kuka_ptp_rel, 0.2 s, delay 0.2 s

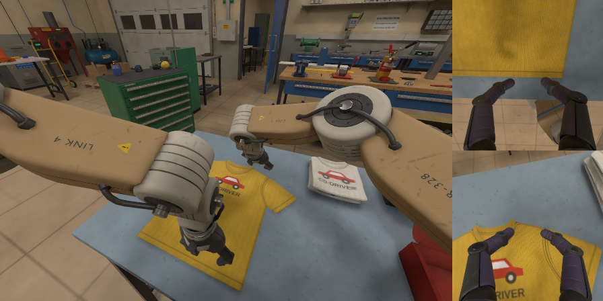R joints 106 -3 -130 57 -67 -4 -73, 611 -232 77, 48 -35 -80, -69 -72 -10, 46, tips 0 -32 146, 0 31 146. L joints 118 -11 -106 103 -64 15 -96, 309 -5 74, 7 -4 -100, -51 -86 -1, 45, tips 0 31 146, 0 -31 147. Torso joints 424. Base. Head -10 35. Camera 117 -16 510, 80 -14 -58, -17 -99 0

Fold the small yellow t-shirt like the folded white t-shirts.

R: PTP_REL {A1 -2.27, A2 -0.13, A3 2.95, A4 -3.45, A5 -0.61, A6 -3.12, A7 -7.89}
R: GRIP(45.8)
L: PTP_REL {A1 -0.18, A2 -0.68, A3 0.04, A4 0.16, A5 0.14, A6 -0.37, A7 0.03}
L: GRIP(45.8)
